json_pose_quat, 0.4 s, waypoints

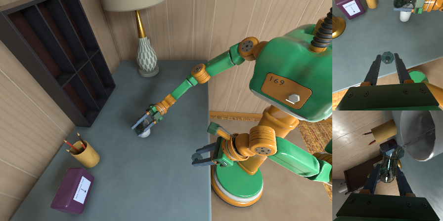R 565 -344 911, 98 14 -16, -21 45 -87, 41. L 459 -45 987, 33 -51 -80, -85 -52 -2, 38. Camera 647 114 1490, -33 -60 -73, -81 57 -10
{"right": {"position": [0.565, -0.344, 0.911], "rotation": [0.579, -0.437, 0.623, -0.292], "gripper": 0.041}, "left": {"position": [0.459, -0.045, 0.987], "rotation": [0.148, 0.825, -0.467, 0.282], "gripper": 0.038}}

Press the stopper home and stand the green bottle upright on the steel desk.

{"right": {"position": [0.565, -0.356, 0.920], "rotation": [0.613, -0.355, 0.670, -0.223], "gripper": 0.031}, "left": {"position": [0.459, -0.045, 0.988], "gripper": 0.000}}
